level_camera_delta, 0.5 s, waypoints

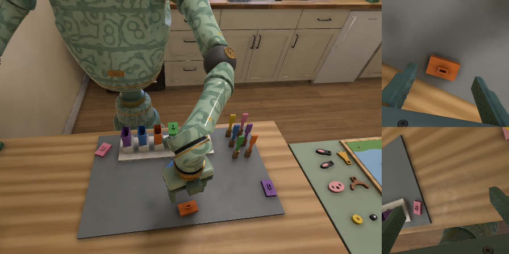R -535 381 415, 38 88 -29, -92 39 -1, 110. L 10 540 276, -1 100 3, 92 0 40, 72. Base. Camera 626, 3 72 70, 100 -4 0

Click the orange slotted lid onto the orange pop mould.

R500500500501500500500 L505514487497509499500 B500500500
